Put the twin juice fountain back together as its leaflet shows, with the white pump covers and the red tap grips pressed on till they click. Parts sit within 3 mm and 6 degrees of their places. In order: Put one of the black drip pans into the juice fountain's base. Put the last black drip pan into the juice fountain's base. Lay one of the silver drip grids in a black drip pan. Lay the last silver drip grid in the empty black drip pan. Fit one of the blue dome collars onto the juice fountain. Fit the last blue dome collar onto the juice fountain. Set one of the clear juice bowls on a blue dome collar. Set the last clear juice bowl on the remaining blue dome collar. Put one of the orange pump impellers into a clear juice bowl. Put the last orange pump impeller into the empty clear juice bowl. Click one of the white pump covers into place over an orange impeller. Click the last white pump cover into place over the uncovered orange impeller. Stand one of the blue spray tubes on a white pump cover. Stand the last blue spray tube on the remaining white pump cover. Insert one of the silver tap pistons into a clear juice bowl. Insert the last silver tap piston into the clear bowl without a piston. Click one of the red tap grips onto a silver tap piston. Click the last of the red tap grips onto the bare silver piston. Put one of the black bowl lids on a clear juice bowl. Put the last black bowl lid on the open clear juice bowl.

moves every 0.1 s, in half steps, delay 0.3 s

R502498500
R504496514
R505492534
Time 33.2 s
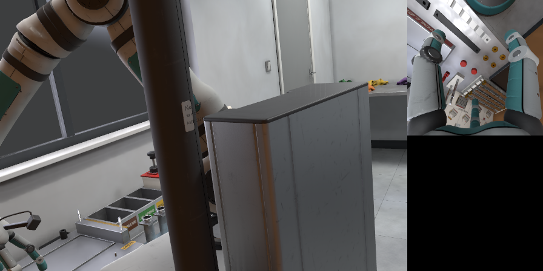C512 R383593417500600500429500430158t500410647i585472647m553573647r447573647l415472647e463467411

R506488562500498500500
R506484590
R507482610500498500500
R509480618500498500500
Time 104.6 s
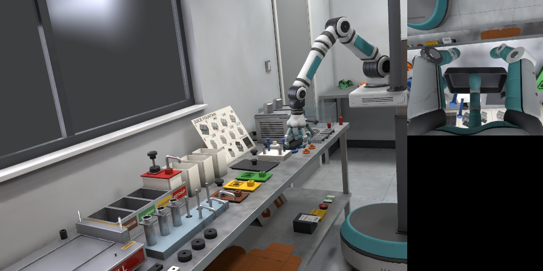C512 R601622720494600504400494505083t500443647i554482646m544558648r511485613l434477648e671489750

hold
B500496500
B500488500
B500478500
B501469500
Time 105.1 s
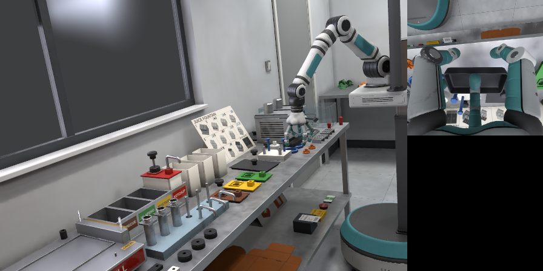C512 R601620720495600504400495505083t500443647i554482646m544558648r511485613l434477648e671488750

B501461501
B501455501
B501448500
B501443500
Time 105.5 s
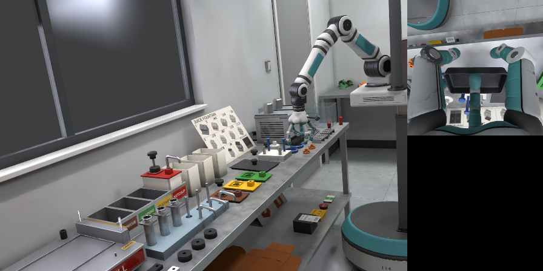C512 R606620727495600504400495505083t500443647i554482646m544558648r511485613l434477648e676488758

B501438501
B501434501
B502432500
B502431500
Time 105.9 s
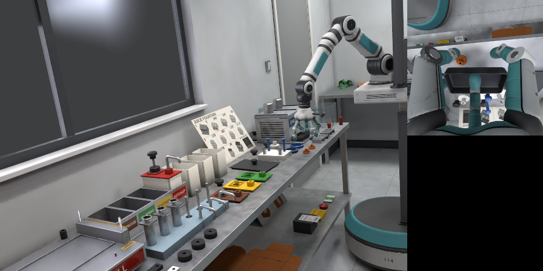C512 R618620745495600504400495505083t500443647i554482646m544558648r511485613l434477648e688488776

B501431501
B501432501
B501434500
B501437500
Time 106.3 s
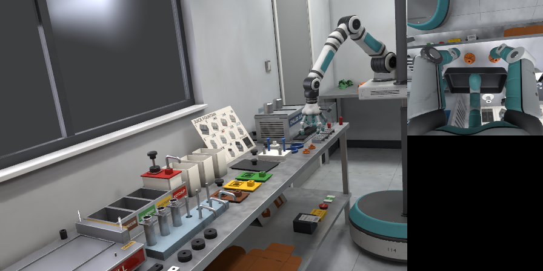C512 R634620770495600504400494505083t500443647i554482646m544558648r511485613l434477648e704488801

B501442501
B501448501
B501454500
B501461500
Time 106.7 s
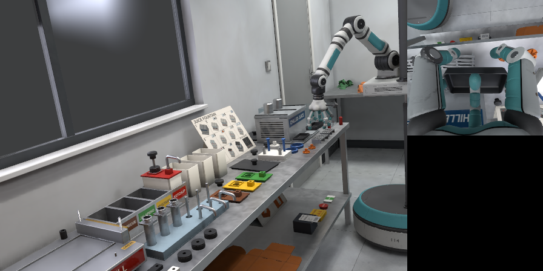C512 R650620794495600504400495504083t500443647i554482646m544558648r511485613l434477648e720488825

B501469500
B501478500
B500487500
hold
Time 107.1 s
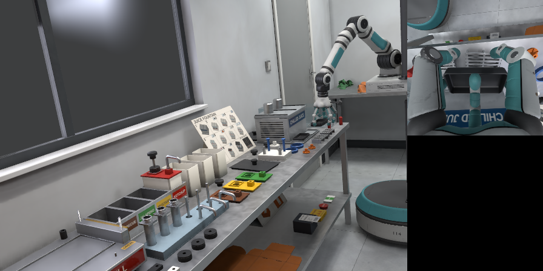C512 R661620811495600504400494504083t500443647i554482646m544558648r511485613l434477648e731488842

hold
hold
hold
R502496506
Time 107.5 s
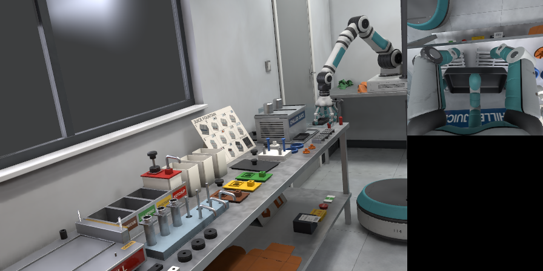C512 R665620817495600504400494504083t500443647i554482646m544558648r511485613l434477648e735488847

R498500518
R491502536500498500500
R484504562500494500500
R478506585500494500500
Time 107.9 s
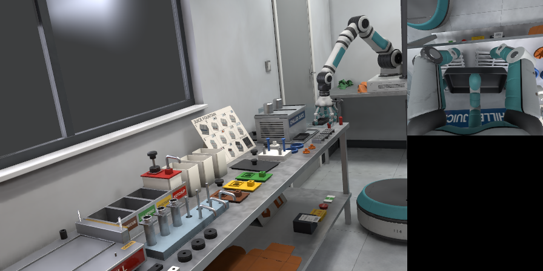C512 R664620816495600504400494504083t500443647i554482646m544558648r511485613l434477648e735488847

R473506597500494500500
R471508599500494502500
R476510585500494502500
R484512566502494500500
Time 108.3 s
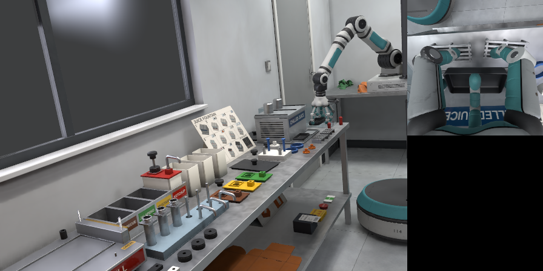C512 R661622829495600504400495501083t500443647i554482646m544558648r511485613l434477648e732488853

R491524540
R497538522
R500542508500500502500
R502536502
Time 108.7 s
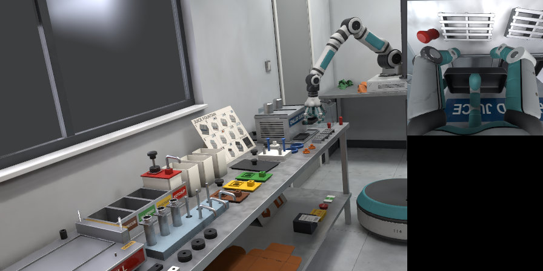C512 R655624847495600504400495496083t500443647i554482646m544558648r511485613l434477648e729489862

R502518500
hold
hold
hold
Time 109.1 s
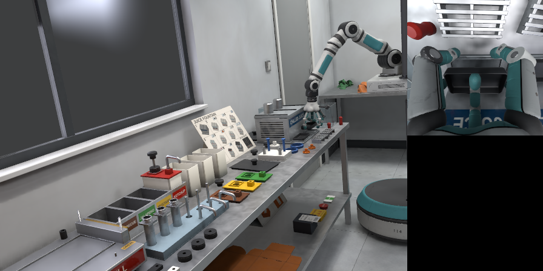C512 R654633850494600504400494496083t500443647i554482646m544558648r511485613l434477648e724494862

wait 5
R504508500502500510500
R504518500505500520500
R506520498505500520500
R506518498502498514500
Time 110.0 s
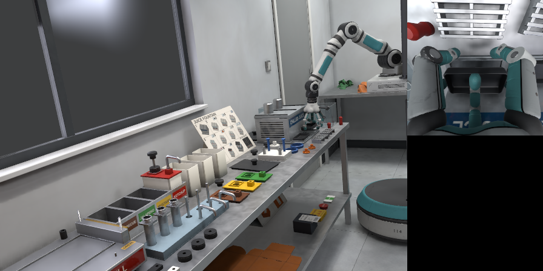C512 R654634850494600504400494496083t500443647i554482646m544558648r511485613l434477648e724494862

R508512500
R510504502
R508502504500502494500
R502504502498500488500
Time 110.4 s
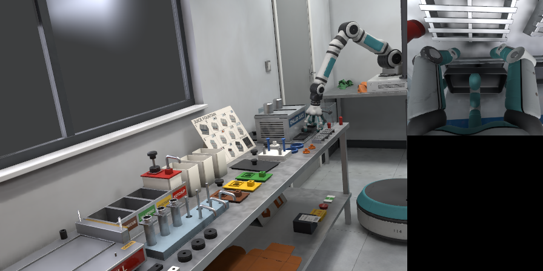C512 R654638850482598506402482495083t500443647i554482646m544558648r511485613l434477648e724494860

R498508502498500486500
R498508502498500486500
R498504500498500490500
hold
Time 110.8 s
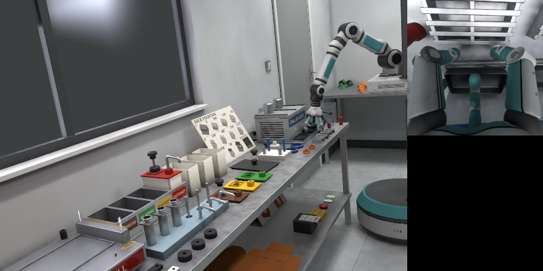C512 R655640850485599506401486495083t500443647i554482646m544559648r511485613l434478648e723496860

R500498500
hold
hold
Rm504505500l492497500
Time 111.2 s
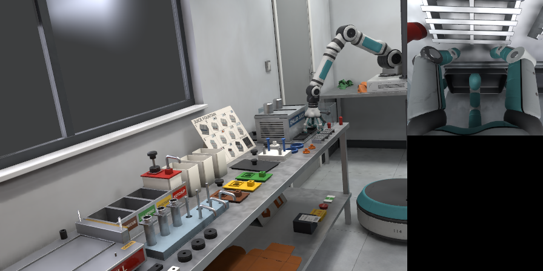C512 R655641850493600505400493495083t500443647i554482646m544558648r511485613l435477648e721499861

hold
Rm504505500l490497499
Rm504506500l491497499
R502498500m503506499l492498499
Rm501504499l495500499
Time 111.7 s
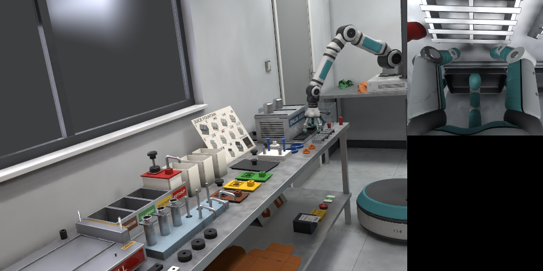C512 R654641850493600505400493496086t500443647i554482646m547562648r511485613l429475648e721499861

hold
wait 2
R502476500
R504454500
R512440496
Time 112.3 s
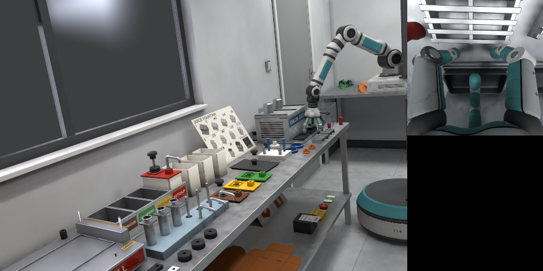C512 R654641850493600505400493496090t500443647i554482646m550568647r511485613l420474647e721499861

R522440489
R543450475502502502500
R569466460
R585472450502502502500
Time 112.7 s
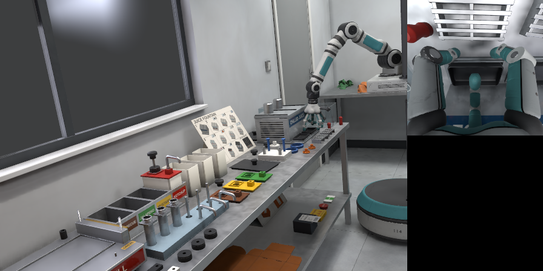C512 R655632849492600504400492496090t500443647i554482646m550568647r511485613l420474647e727491861

R587474450502504502500
R569480460
R545488473
R524494487500500500500
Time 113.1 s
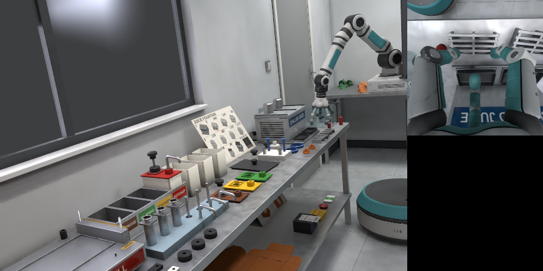C512 R668625842491599506400491497090t500443647i554482646m550568647r511485613l420474647e735483858

hold
hold
hold
Rt500516500i486505500m497496500r503497489l505502500
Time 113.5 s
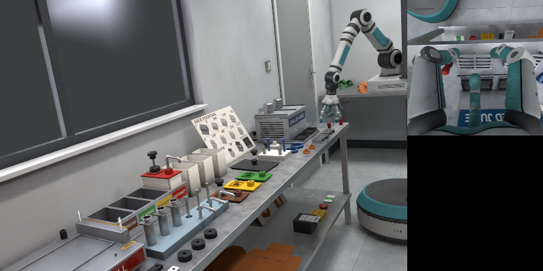C512 R678622835490599507401490498090t500443647i554482646m550568647r511485613l420474647e742479855

hold
Ri487504500m497496500r502497490l505502500
Ri493502500r500499492
Rr500500493l501500500
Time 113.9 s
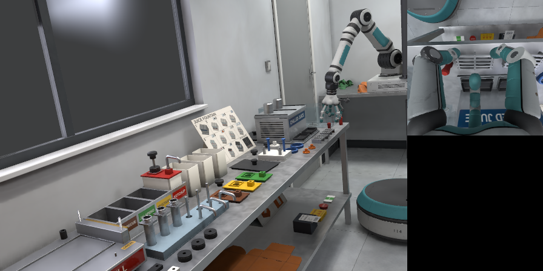C512 R678622835490599507401490498089t500445647i553483646m549567647r511485612l421474647e742479855

Rr500500494
Rr500501494
hold
hold
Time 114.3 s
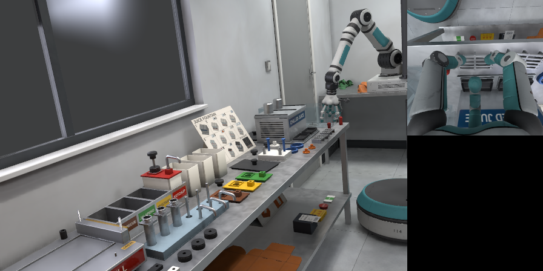C512 R678622835490599507401490498078t500459647i540487647m546563647r513482599l426476647e742479855

R502514502
R504532502
R502540502
R502536502
R502534502
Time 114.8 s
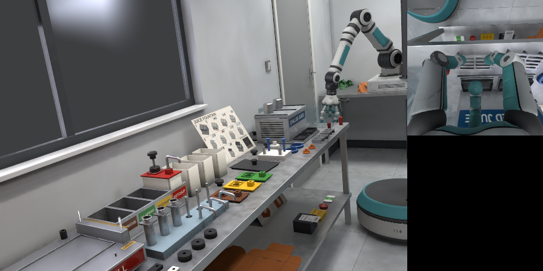C512 R679624835490599507401490498078t500459647i539487647m546563647r513483593l426476647e741479855

R502534500
R502534500
R502534500
R502532502
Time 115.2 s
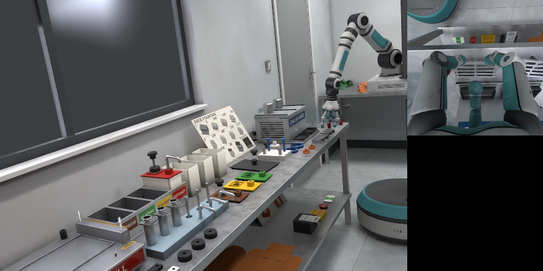C512 R679632835490599507400490498078t500459647i539487647m546563647r513483593l426476647e736484853

R502526502
R502514502
R502504500
hold
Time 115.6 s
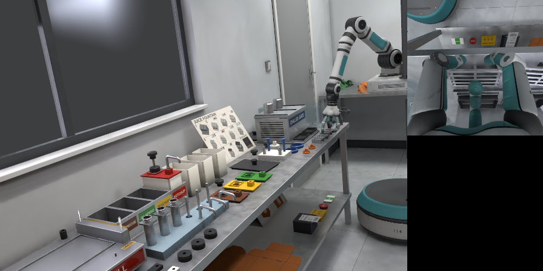C512 R679640835490599507400490498078t500459647i539487647m546563647r513483593l426476647e732489851

hold
Rm495493500l509503500
Rm489485502l518506502
Rm489485502l518506502
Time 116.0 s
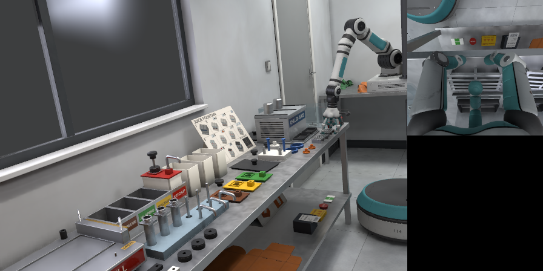C512 R679642835490599507400490498078t500459647i539487647m546563647r513483593l426476647e731491850

Rm490487500l515505500
Rm488485500l517506500
R502498500m487485500l517507500
Rm486487500l516509500
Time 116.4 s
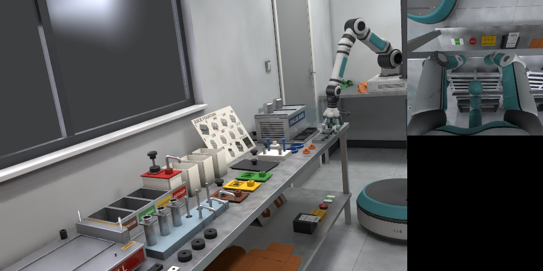C512 R679642835490599507401490498071t500459647i539487647m541555648r513483593l436479648e731491850

hold
hold
R502478502
R502456502
R498438502
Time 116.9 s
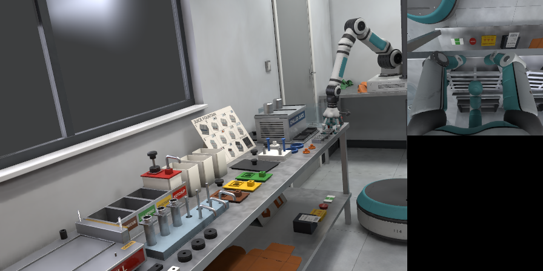C512 R679642835490599507400490498070t500459647i539487647m541552648r513483593l438477648e731491850

R492430506
R474440517
R453458529500498500500
R431470542
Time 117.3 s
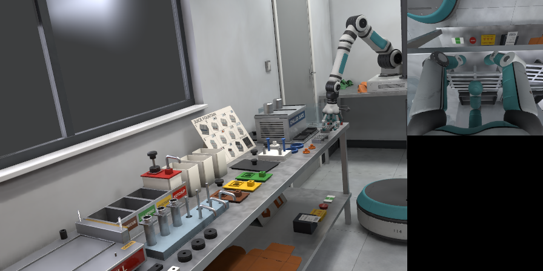C512 R678635836490599507401490498070t500459647i539487647m541552648r513483593l438477648e735486852

R417474550500498500500
R425480546500498500500
R441488538
R465508523502498502500
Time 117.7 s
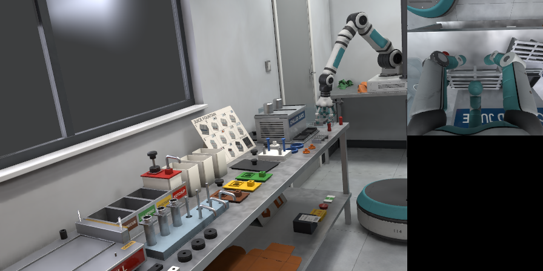C512 R668624841490599506401490497070t500459647i539487647m541552648r513483593l438477648e736483858

R482530512
R496540504
R500534502
R502518500
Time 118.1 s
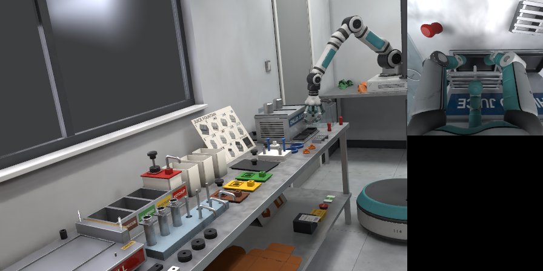C512 R655623849490599506401491496070t500459647i539487647m541552648r513483593l438477648e730487862

R504506500
R504498500
hold
hold
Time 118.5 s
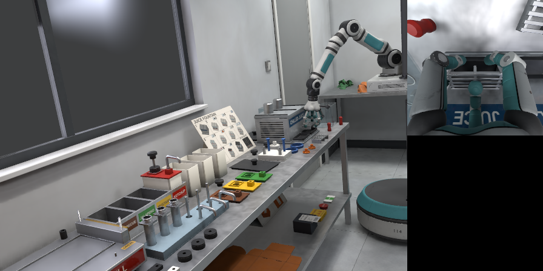C512 R654631850490599507401490495070t500459647i539487647m541552648r513483593l438477648e726492861

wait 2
R502504500506500510500
R504510500512502518500
R506516498510502518500
R504516498506500514500
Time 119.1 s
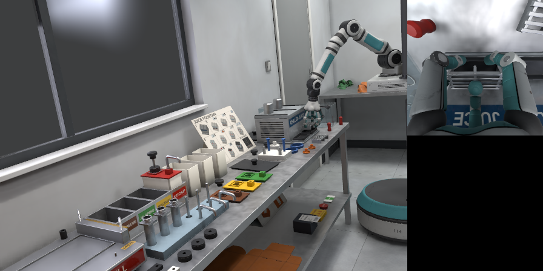C512 R654631850490599507401490495070t500459647i539487647m541552648r513483593l438477648e726492861

R506510498
R508502498
R506500500498500494500
R502502502494500488500
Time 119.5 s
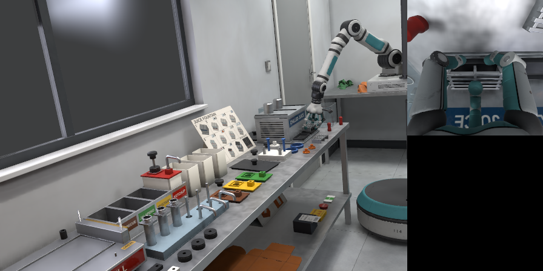C512 R654634850479597514402479495070t500459647i539487647m541552648r513483593l438477648e727492858

R496508504492500488500
R498512504492500488500
R500512500494500492500
R502508500
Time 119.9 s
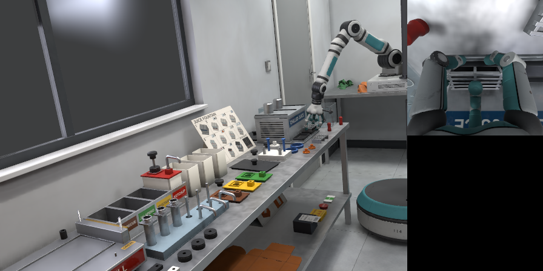C512 R655635850482598512402483495070t500459647i539487647m541552648r513483593l438477648e726493858

R502504502
R500502504
hold
hold
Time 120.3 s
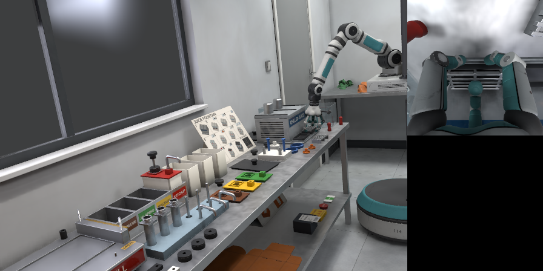C512 R654638850488599508401488496070t500459647i539487647m541552648r513483593l438477648e723496860

hold
Rt500475500i518494502m506508500r498502511l490497500
R502502502t500475502i519494502m508510499l488496499
Rt500468499i519494501m509513498l485495498
Rt500478498i519494499m508512497r499501508l487496497
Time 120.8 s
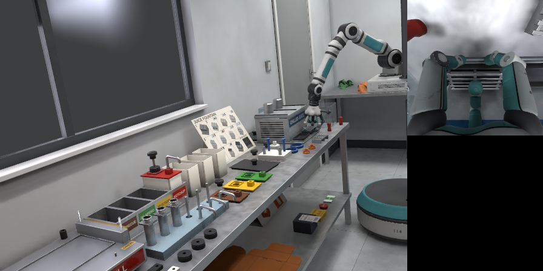C512 R654638850488599508401488496070t500459647i539487647m541552648r513483593l438477648e723496860

R502498500t500481497i519494498m503507499r500500507l492499499
Rt500486498i519494497m500503500r500500506l498501500
Rt500489498i518494496m498500501r500500506l501502501
Rt500490498i514495496m498499500
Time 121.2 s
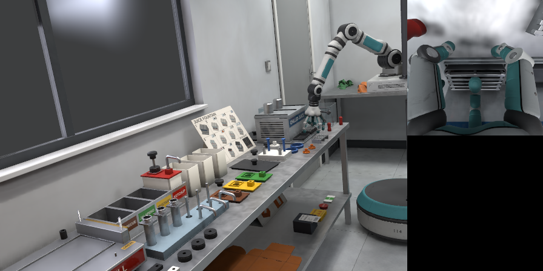C512 R654639850488599508401488496100t500426647i560481648m550564647r511485604l424473647e723496860

Rt500490497i511496497m498499500l501502500
Rt500491498i509497498
Rt500491497i507498498
Rt500492497i507498498
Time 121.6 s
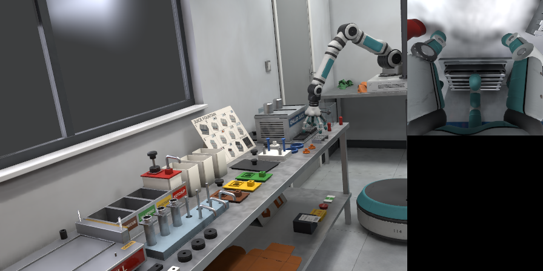C512 R654639850488599508401488496112t500410645i582473645m549567647r511485612l422474647e723496860

R502494500t500492496i507498498
R502476500t500495497i506498498
R504456500i504499498
R514446498
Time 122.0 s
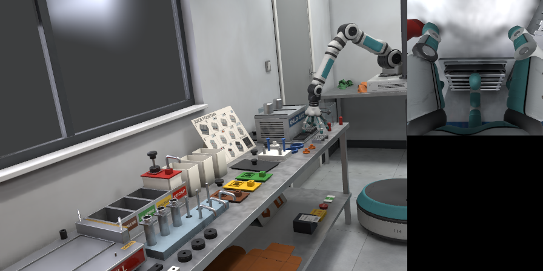C512 R654639850488599508401488496118t500399641i591470642m548566647r511485613l422475647e723496860

R526446493498502498500t500501500
R552460483498506496500
R577474474498510494500t500501501
R595480465496512494500
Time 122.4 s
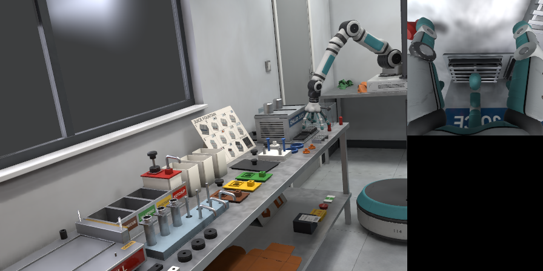C512 R655631850488599508401488496122t500394638i597468640m548566647r511485613l422475647e727491861

R597480465494512494500
R577484474496510494500
R552490485498506494500
R526496493
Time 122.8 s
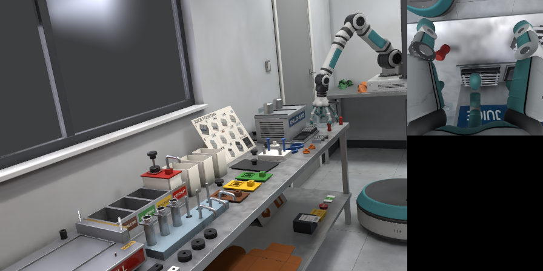C512 R672624843492599506400492504121t500395639i598468640m548566647r511485613l422475647e739480859

hold
R504498500
hold
B500501500
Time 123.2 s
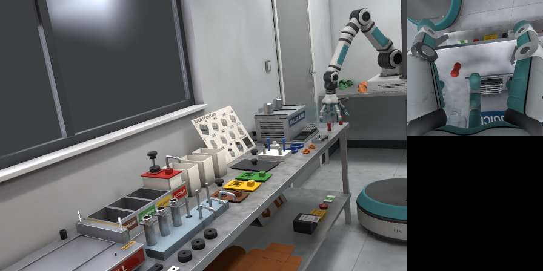C512 R681622840495600505400494508121t500395639i598468640m548566647r511485613l422475647e742478858

B500507500
B500517500
R498500498500502500500 B500529501
B500540501
B501547501
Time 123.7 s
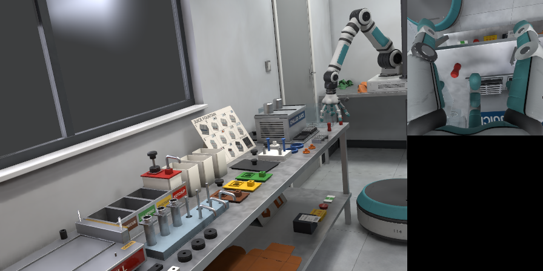C512 R681622840495600504400495508121t500395639i598468640m548566647r511485613l422475647e741478857

B501551501
B500552501
B500549501
B500543501
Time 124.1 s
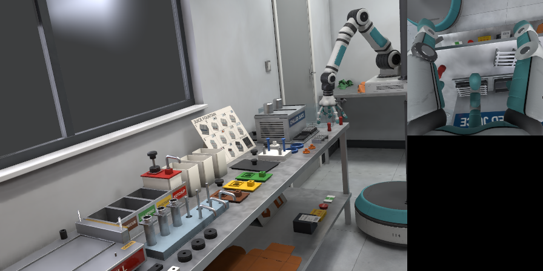C512 R672623826495600504400495508121t500395639i598468640m548566647r511485613l422475647e732478844

B500535501
B500524500
B501512500
hold
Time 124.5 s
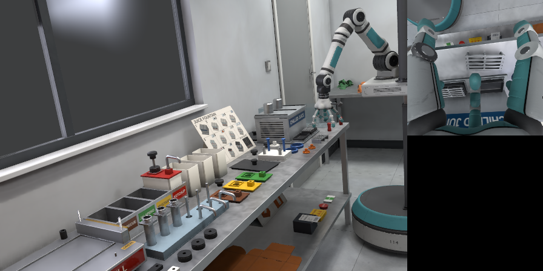C512 R660623807495600505400495508121t500395639i598468640m548566647r511485613l422475647e720478826

hold
hold
hold
hold
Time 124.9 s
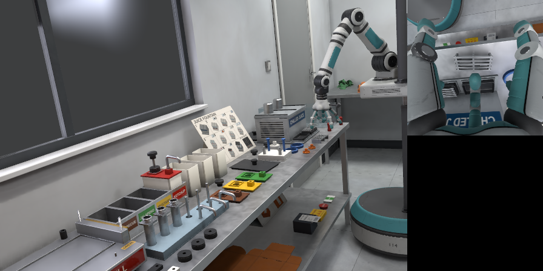C512 R656622802495600505400495508121t500395639i598468640m548566647r511485613l422475647e717478821

hold
hold
R504496504
R506494504
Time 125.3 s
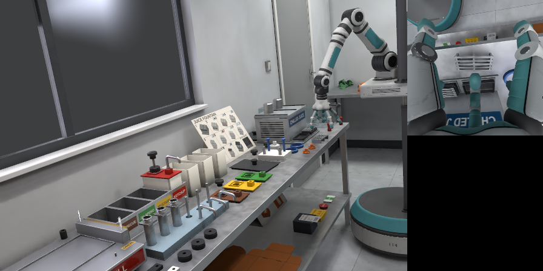C512 R656623802495600505400495508121t500395639i598468640m548566647r511485613l422475647e717478821

R506494504
hold
hold
hold
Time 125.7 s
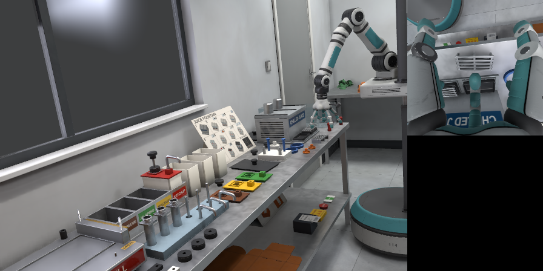C512 R657622803495600504400495508121t500395639i598468640m548566647r511485613l422475647e717477821

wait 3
R504522500500498502500
R506548502
R506568502
R502576500
